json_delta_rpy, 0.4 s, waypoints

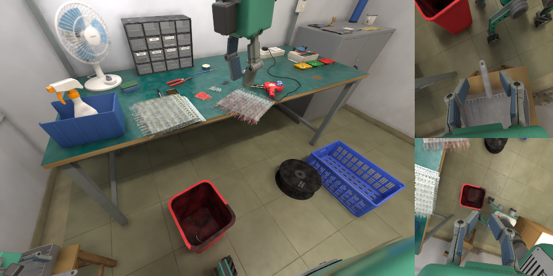R 399 -196 1085, 5 -17 -98, -97 -26 0, 22. L 353 432 576, -5 -34 -94, -99 12 1, 60. Base. Camera 120 -24 1225, 68 -24 -70, -33 -94 0

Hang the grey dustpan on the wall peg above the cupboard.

{"right": {"position": {"x": 0.0, "y": -0.7, "z": -0.3}}, "left": {"position": {"x": 4.0, "y": 0.4, "z": -101.0}, "rotation": {"roll": -0.2, "pitch": -0.5, "yaw": 0.7}}, "base": {"forward": 0.0, "left": 0.1, "turn_left": 0.0}}
